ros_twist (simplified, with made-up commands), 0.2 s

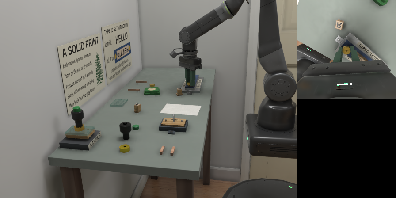R 428 -104 44, 0 0 -100, 68 -73 0, 25. Base. Camera 289 1218 441, 24 -91 -33, -97 -23 -6

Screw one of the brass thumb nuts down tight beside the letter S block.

twist: {linear: {x: -0.004, y: 0.004, z: -0.001}, angular: {x: -0.03, y: -0.02, z: -1.96}}
gripper: {position: 0.021}
cmd_vel: {linear: {x: 0.000, y: 0.000}, angular: {z: 0.00}}
